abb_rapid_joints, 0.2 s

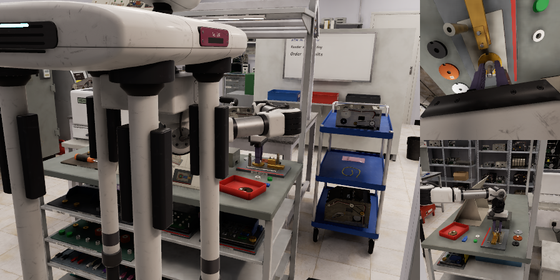R joints 51 92 -93 86 92 -87 126, 810 -85 46, 0 0 -100, -100 2 0, 21. Torso joints 656. Base. Camera -632 -476 514, 89 38 -25, 40 -92 1
MoveAbsJ [51.1,91.9,-93.2,85.6,91.9,-87.1,125.6], vmax, fine, tool0;
g_MoveTo 20.9;
Set_torso [656.3];
Set_base [0.0,0.0,0.0];

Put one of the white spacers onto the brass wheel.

MoveAbsJ [51.1,91.5,-93.4,85.6,91.5,-86.9,125.6], vmax, fine, tool0;
g_MoveTo 0.2;
Set_base [0.0,0.2,0.0];
